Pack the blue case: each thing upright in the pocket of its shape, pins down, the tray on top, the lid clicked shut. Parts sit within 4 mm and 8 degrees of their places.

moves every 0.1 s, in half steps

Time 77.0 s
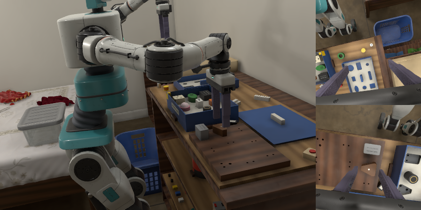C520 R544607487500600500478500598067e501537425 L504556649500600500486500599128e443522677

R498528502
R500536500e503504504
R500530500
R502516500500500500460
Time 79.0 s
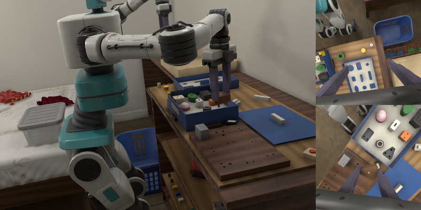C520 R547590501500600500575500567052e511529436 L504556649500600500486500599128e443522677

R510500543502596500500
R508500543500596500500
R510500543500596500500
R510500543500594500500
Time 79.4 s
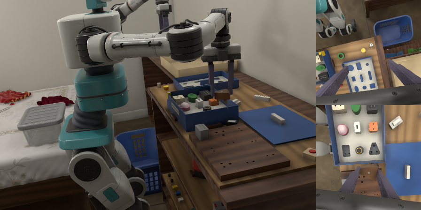C520 R550590511499600500600501492052e516529444 L504556649500600500486500599128e443522677

R510500543500594498500
R508500543500596498500e517490537
R508500543502596498500
R510502543502594500500
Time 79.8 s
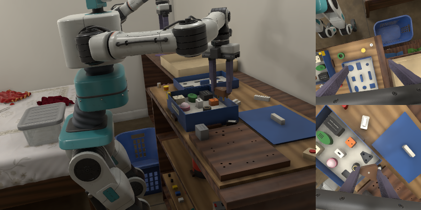C520 R552590521500600500570500428052e520528452 L504556649500600500486500599128e443522677

R510518541502590500500
R509538537500582500500
R506558523500558498500
R503568514500532498500
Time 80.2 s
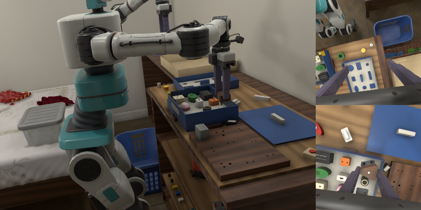C520 R554600527500600500525500403052e522532459 L504556649500600500486500599128e443522677

R499554504
R500532502500504500500
hold
hold
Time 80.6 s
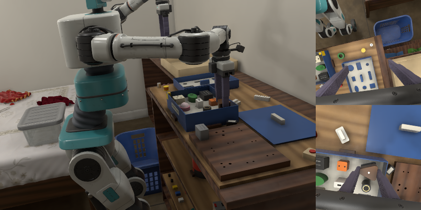C520 R553606528500600500521500402052e522536460 L504556649500600500486500599128e443522677

R500500498
hold
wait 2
R500502500
R500506500
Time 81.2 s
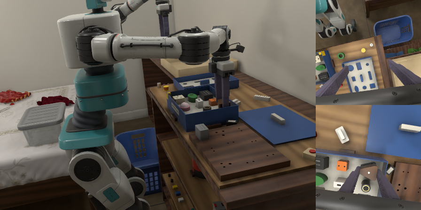C520 R553606527500600500521500402052e522536459 L504556649500600500486500599128e443522677

R500510502500502500500
R500510502
R500510500
R498510500
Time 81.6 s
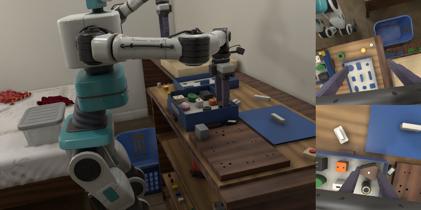C520 R553609528500600500521500402052e522537460 L504556649500600500486500599128e443522677

R500512500
R500510500
R500510500
R500510498
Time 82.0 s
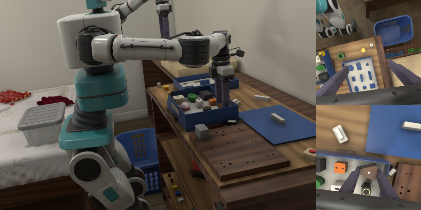C520 R553611528500600500521500402052e522538460 L504556649500600500486500599128e443522677

R500512498
R500512500
R500510500
hold
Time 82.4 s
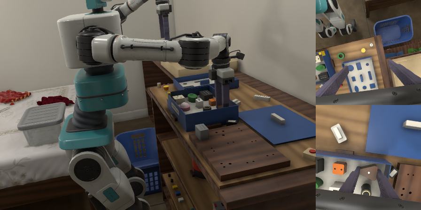C520 R553613528500600500521500402052e522539460 L504556649500600500486500599128e443522677

hold
R500500500
hold
hold
hold
R500500500500500500510
R500500500500500500507
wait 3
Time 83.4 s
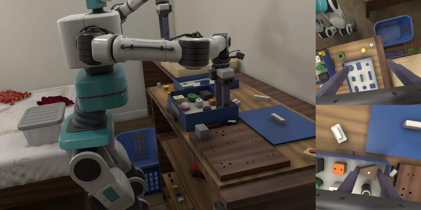C520 R553613528500600500521500402062e522539460 L504556649500600500486500599128e443522677

hold
R500494500
R500482500
R500464500
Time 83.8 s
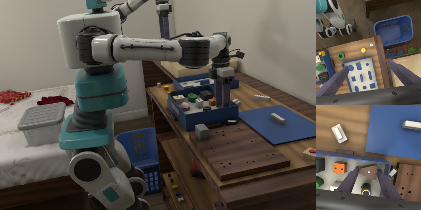C520 R553612528500600500521500402059e522538460 L504556649500600500486500599128e443522677

R500440500
R499432496500502500496
R493456487500510500500
R483482473500528500488
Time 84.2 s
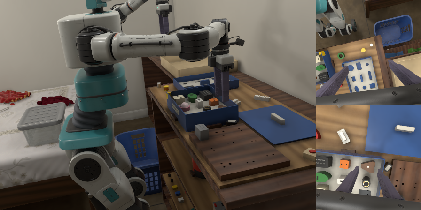C520 R553600527500600500517500402059e522533458 L504556649500600500486500599128e443522677

R467496445500556500500
R455500421500580500487
R446502408500592502500
R443500405500596502500
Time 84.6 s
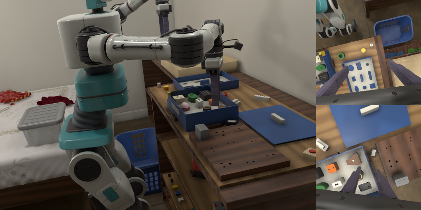C520 R544599511501600500464501407046e515533442 L504556649500600500486500599128e443522677

R443500403500598502500
R443504403500596502500e427496414
R446508406498592502500e425496425
R455514421498580502500e432498440
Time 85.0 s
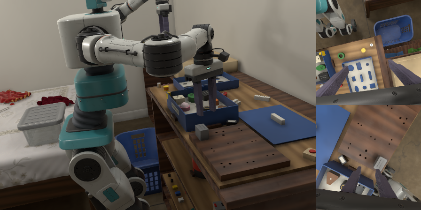C520 R532600491501600500412501453046e499533423 L504556649500600500486500599128e443522677

R468522447498554502500e453504464
R483522473500528502500
R494512491500510502500
hold
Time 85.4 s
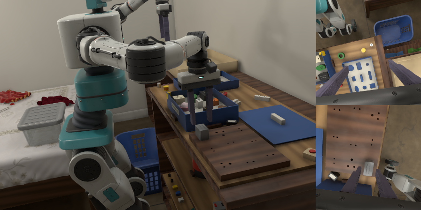C520 R527603483501600501402501479046e491534417 L504556649500600500486500599128e443522677

R500500500
hold
R500502500
R500510500
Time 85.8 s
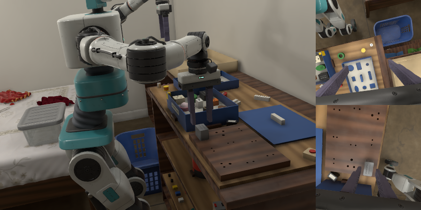C520 R527604483500600500402500478046e491534417 L504556649500600500486500599128e443522677

R500524500
R500542500
R500548500
R498536500
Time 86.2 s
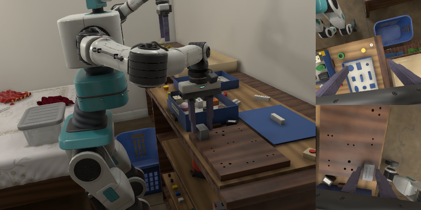C520 R527612483500600500402500478046e492536417 L504556649500600500486500599128e443522677

R500520500500500500460
R500508500500500500460
R500502500500500500460
hold
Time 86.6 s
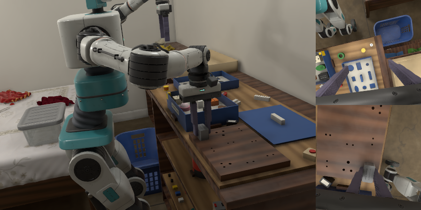C520 R527614483500600500402500478031e492537418 L504556649500600500486500599128e443522677

R500500500500500500490
R500500500500500500490
R500496500500500500490
R500484500
R500458502
R500422502500498500500
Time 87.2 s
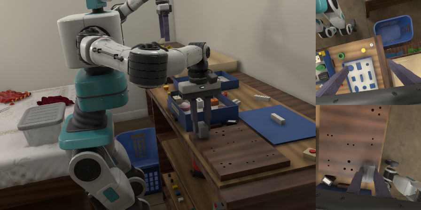C520 R527612483500600500402500478031e492536417 L504556649500600500486500599128e443522677

R501400504500488500500
R498408513500466500500
R497434525500442500500e522474518
R496468533498420500500
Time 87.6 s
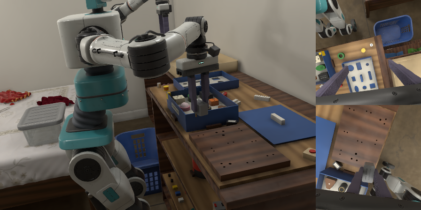C520 R527591486501600500411501455031e494530419 L504556649500600500486500599128e443522677

R495490538498408500500
R495500540500404500500
R496500542502404502500
R496500542502404502500
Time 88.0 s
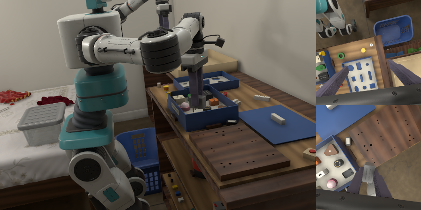C520 R526590495500600500462500408031e501530424 L504556649500600500486500599128e443522677

R495500540500404500500e528494527
R493500540500404498500
R493500540502404500500
R495500540502404500500
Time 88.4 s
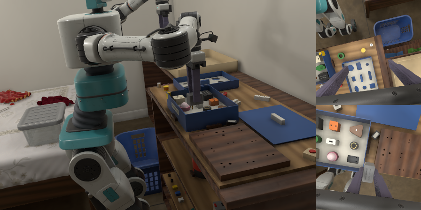C520 R524590503500600500533500406031e507530431 L504556649500600500486500599128e443522677

R497500539502404500500
R495500540500404500500
R495500540500404500500
R495500540500404500500e523496536
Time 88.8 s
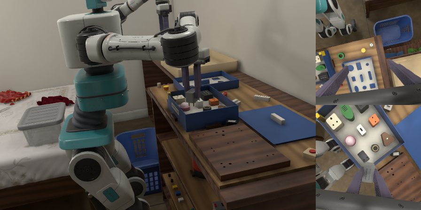C520 R524590512500600500587500451031e512531438 L504556649500600500486500599128e443522677

R495506540500408500500e523500534
R495522536500414500500e520508531
R495544529502428500500
R497564517502456500500
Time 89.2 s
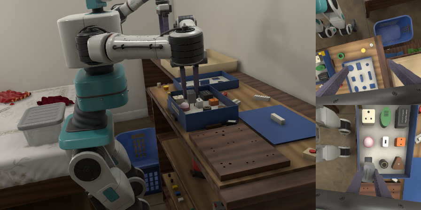C520 R523595520500600500599500513031e516533445 L504556649500600500486500599128e443522677

R499566506500482500500
R500548502500494500500
R500524502
R500508500
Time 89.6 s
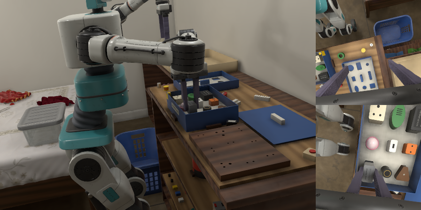C520 R522606521500600500598500522031e517538446 L504556649500600500486500599128e443522677

hold
hold
R500500500
R500502500
R500506500
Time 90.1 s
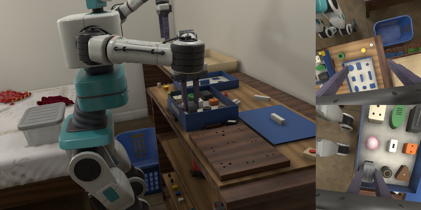C520 R522606521500600500598500522031e516539446 L504556649500600500486500599128e443522677

R500510498
R500510498
R500510498500502500500
R500510500
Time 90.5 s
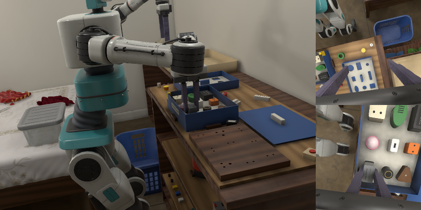C520 R522608520500600500598500521031e516540445 L504556649500600500486500599128e443522677

R500512500
R500512500
R500510500
R500510500
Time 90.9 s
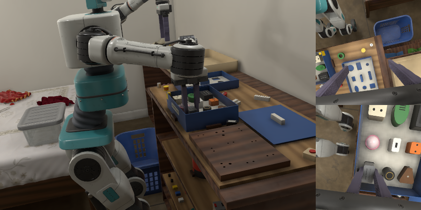C520 R522611520500600500598500521031e516541445 L504556649500600500486500599128e443522677

R500510500
R500510500
R498510500
hold
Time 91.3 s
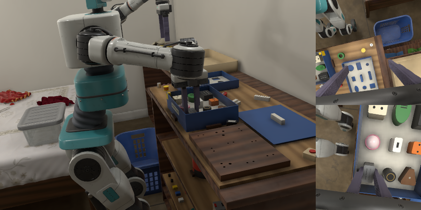C520 R522613520500600500598500521031e516542446 L504556649500600500486500599128e443522677

hold
hold
R500500500500500500500
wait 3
R500500500500500500510 L504504499500508500477
R500498500500500500506 L510510498500520500460
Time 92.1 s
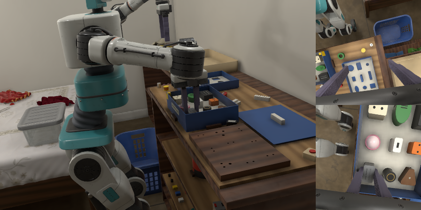C520 R522613520500600500598500521031e516542446 L505556649500600500488500599128e443522677

R500490500 L523526494500542500460
R500474500 L537538489500564500460
R500438500 L542548488500580500460e524502496
R502404498 L544550488500586498460e524504496
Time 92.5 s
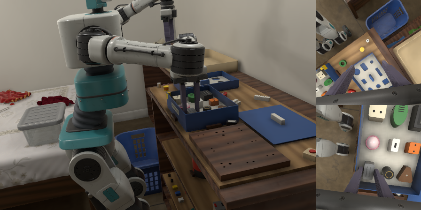C520 R522609520500600500598500521037e516539445 L510562647499600500524500597088e448523676

R503384483 L547550489500588498460e531504492
R505382462 L548552487502588500460
R511394427 L548552487502588498477
R515414397 L548552487500590498500
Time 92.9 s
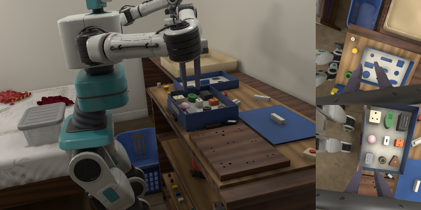C520 R524582512501600500598499521037e512528438 L522575644499600500584500555038e455524674

R516450381 L546550487500590498500
R519480374 L546550487500588498500
R521496372e416506422 L546552487500588498500e534510485
R519500374e414504435 L548552487502590498500e536508485
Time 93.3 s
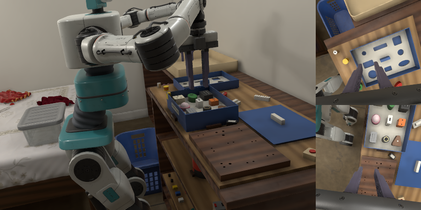C520 R528575485500600501598500521037e495527420 L532586642500600500600500491038e464527671

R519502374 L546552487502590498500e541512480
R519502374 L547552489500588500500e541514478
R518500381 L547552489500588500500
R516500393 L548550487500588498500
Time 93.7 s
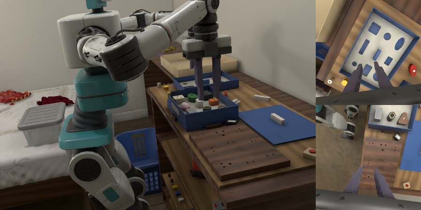C520 R532575459500600501598500521037e478529410 L542598639499600500572501431038e473530666

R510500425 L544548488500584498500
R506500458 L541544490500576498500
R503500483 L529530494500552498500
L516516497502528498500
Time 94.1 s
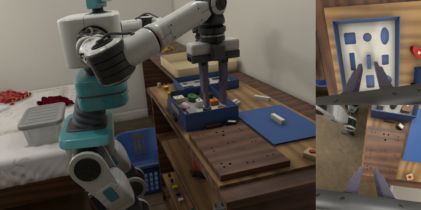C520 R533575447500600500598500521037e473530408 L550607637499600500530500404038e480535660

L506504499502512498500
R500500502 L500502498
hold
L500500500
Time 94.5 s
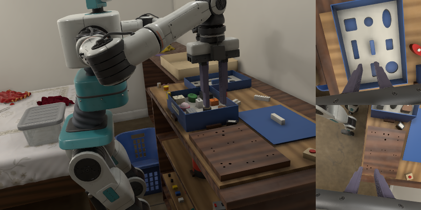C520 R533575447500600500598500521037e473530408 L552608636500600500522500402038e480535660

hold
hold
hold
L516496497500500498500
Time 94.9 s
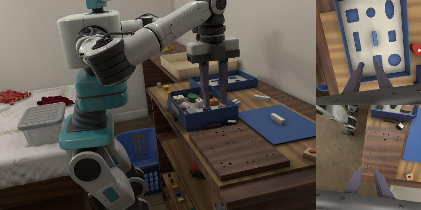C520 R533575447500600500598500521037e473530408 L552608636500600500522500402038e480535660

L537492493501500494500
L571494487502498489500e544496461
L595498484504498487500e553498445
L581502487504500489500e547500448
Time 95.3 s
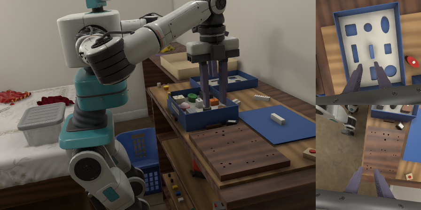C520 R533575448500600500598500521037e473529408 L565607634507600501523500403038e489535652

L551506492502500491500
L526502497
hold
hold
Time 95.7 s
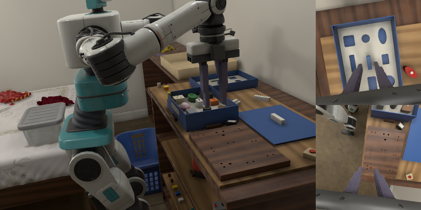C520 R533575448500600500598500521037e473530408 L572607633510599502523500403038e492535648

hold
L506508499
L512518498
L509532496
